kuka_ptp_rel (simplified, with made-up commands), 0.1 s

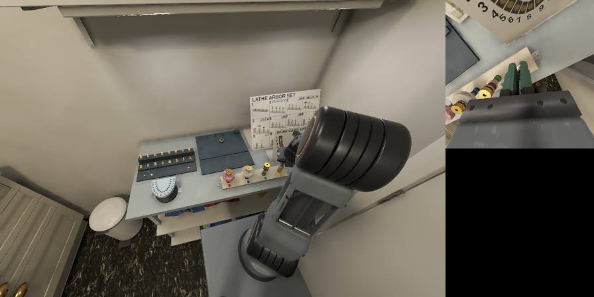R joints 42 6 134 22 19 -38, 362 -240 102, 36 -16 -92, -39 -92 0, 7. Torso joints 488. Base. Camera 16 148 664, 65 -16 -75, -24 -97 0

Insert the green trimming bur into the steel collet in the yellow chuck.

PTP_REL {A1 0.00, A2 -0.05, A3 0.04, A4 0.01, A5 0.00, A6 -0.02}
GRIP(21.7)
